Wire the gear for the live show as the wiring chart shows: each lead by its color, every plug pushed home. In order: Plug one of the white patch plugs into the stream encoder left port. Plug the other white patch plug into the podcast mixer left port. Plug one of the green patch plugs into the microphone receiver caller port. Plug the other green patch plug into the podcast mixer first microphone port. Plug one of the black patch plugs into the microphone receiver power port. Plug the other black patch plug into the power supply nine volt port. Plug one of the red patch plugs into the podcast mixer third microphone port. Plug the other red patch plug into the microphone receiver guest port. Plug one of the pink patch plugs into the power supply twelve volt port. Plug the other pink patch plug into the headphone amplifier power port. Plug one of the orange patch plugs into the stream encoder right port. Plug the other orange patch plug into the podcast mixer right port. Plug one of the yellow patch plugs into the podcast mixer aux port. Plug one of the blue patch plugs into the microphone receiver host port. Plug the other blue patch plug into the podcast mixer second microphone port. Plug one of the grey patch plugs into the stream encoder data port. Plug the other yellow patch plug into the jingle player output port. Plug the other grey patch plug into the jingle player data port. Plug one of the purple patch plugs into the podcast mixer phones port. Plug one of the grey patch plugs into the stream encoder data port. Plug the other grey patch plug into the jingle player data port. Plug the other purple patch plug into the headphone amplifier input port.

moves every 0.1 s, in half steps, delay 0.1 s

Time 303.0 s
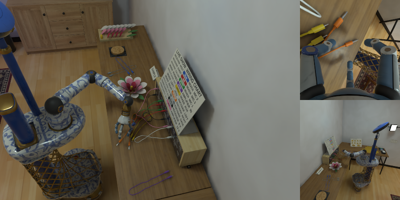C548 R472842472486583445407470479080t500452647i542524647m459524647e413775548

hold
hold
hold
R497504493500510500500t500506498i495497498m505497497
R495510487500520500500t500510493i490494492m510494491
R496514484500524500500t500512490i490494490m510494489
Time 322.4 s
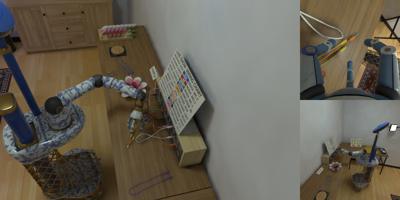C548 R492836475481583447405472490080t500452647i542524647m458524647e427776537

R495522487
hold
hold
hold
hold
R491498489502502504500
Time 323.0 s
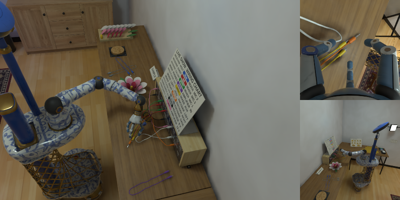C548 R491840473481583447405472490080t500452647i542524647m458524647e428777536

R480498478504502509500
R470498465506504515500
R464500456508504518500e523498477
R463504453509504520500
R467510457508504518500
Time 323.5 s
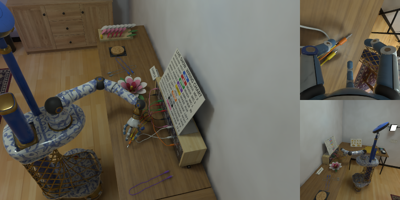C548 R483841464469582452409460491080t500452647i542524647m458524647e432776532

R480518474505504511500
R491524489
R497516499
hold
hold
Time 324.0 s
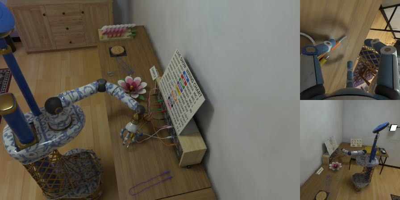C548 R480844461464581455411456492080t500452647i542524647m458524647e434777530

hold
R500502500
R500506500
R502510499
R502512499
R500512500
R500512500
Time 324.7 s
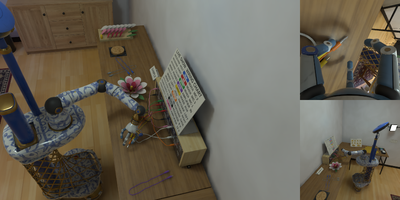C548 R480847461464581455411456492080t500452647i542524647m458524647e434779529

R500510500
R498498501
hold
Rt500498500
hold
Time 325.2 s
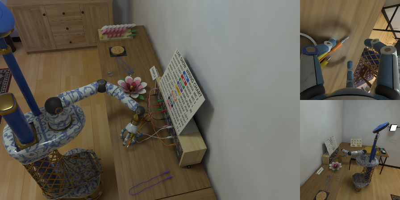C548 R480847461464582455411456492080t500452646i542524647m458524647e434778530

hold
hold
R484500504498498501500
R472500510
R464498517
R462500518499500503500
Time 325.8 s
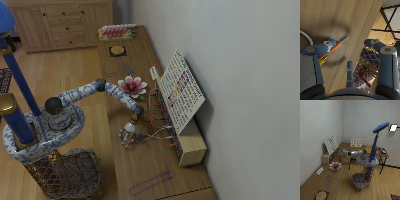C548 R476847462464581454411456491080t500452646i542524647m458524647e430778534

R462500518
R462500518
R466500517
R469500513
R482500508
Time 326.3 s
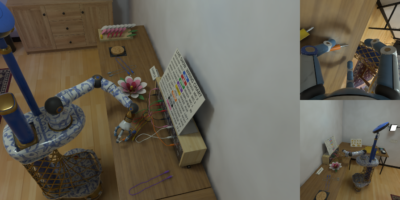C548 R466847467464581453411455491080t500452646i542524647m458524647e423777541

hold
Rt500501501
hold
hold
hold
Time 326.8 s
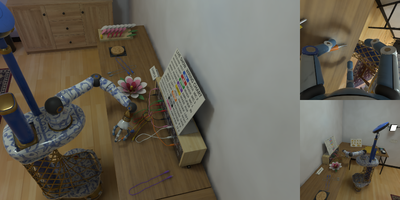C548 R465847468464581453411455491079t500453647i542524647m458524647e422776541

R500486500t500499500e495498504
R503472501499500498500e495490504
R514470513497500493500e489492509
R528476525494500485500
R537490532491502480500
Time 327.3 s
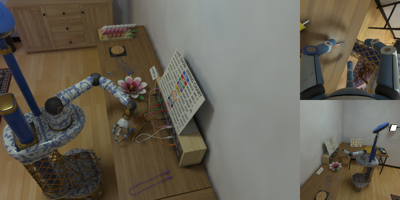C548 R467842469467581452410458492080t500452647i542524647m458524647e420775543

R538498534493502479500
R530502524495500483500
R520502517495500489500
R510500509498500494500
R503500503
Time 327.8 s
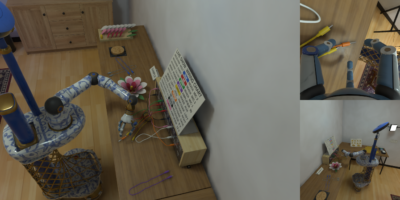C548 R475841476478582448404471495080t500452647i542524647m458524647e417776545

hold
hold
R496498502502502504500
R493496503504506509500
R490496506506510515500
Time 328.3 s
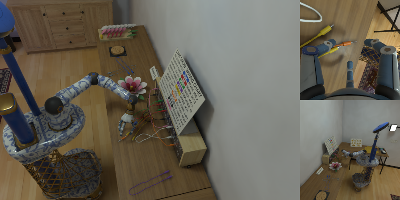C548 R474841477475583449405469496080t500452647i542524647m458524647e418776544

R489496509508512518500
R487500510508514518500
R487506510510512518500
R492516506506508510500
R496522502
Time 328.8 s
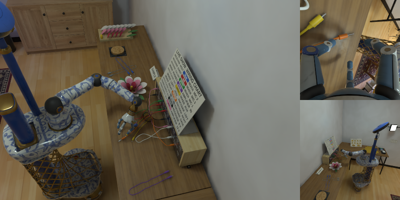C548 R471842479459581458410456503080t500452647i542524647m458524647e425775539

R500516500501502502500
R500506500
hold
hold
hold
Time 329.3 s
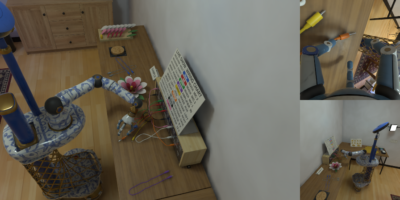C548 R471845479458581458411455503080t500452647i542524647m458524647e425776539

hold
R500500500
R500504500
R500508500
R500512500e498514501
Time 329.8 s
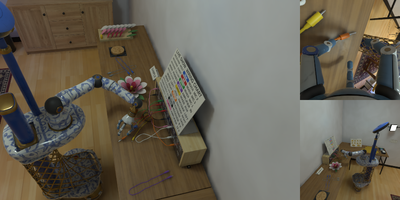C548 R471845479458581458411455503080t500452647i542524647m458524647e425776539

R500512500
R500496500t500499500
Rt500498500
hold
hold
